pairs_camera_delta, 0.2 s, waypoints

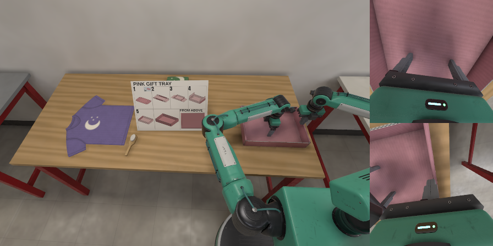R 655 -5 1080, 4 58 81, 100 2 -7, 0. L 488 25 1141, 5 58 81, -5 82 -58, 96. Base. Camera 1777, -4 -58 -81

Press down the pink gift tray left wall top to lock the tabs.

R: position x=+1 y=+4 z=+7 rotation rx=-0.1 ry=+0.0 rz=+0.0 grip=+5 | L: position x=+0 y=+9 z=+12 rotation rx=-0.2 ry=+0.0 rz=+0.0
